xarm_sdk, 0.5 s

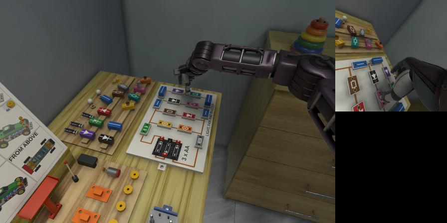R 496 -562 107, 0 1 -100, 62 -78 0, 37, tips 12 5 104, 12 73 106, 5 37 62, -8 34 56, -18 33 50. Base. Camera 335 22 568, 25 -67 -70, -93 -37 2
arm.set_servo_cartesian([496.1, -562.3, 106.8, -179.8, -0.3, 38.7])
arm.set_gripper_position(392)
arm.move_thumb(12.2, 5.2, 104.4)
arm.move_index(12.3, 73.4, 105.5)
arm.move_middle(5.4, 36.7, 62.4)
arm.move_ring(-8.2, 33.8, 55.5)
arm.move_little(-17.8, 32.9, 50.0)
base.move(0.0, 0.0, 0.0)

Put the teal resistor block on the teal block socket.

arm.set_servo_cartesian([496.4, -562.5, 106.6, -179.8, -0.3, 38.7])
arm.set_gripper_position(396)
arm.move_thumb(12.1, 5.5, 104.4)
arm.move_index(12.4, 73.6, 105.5)
arm.move_middle(5.4, 36.7, 62.5)
arm.move_ring(-8.2, 33.9, 55.0)
arm.move_little(-17.2, 33.0, 49.6)
base.move(11.5, -118.5, 9.5)
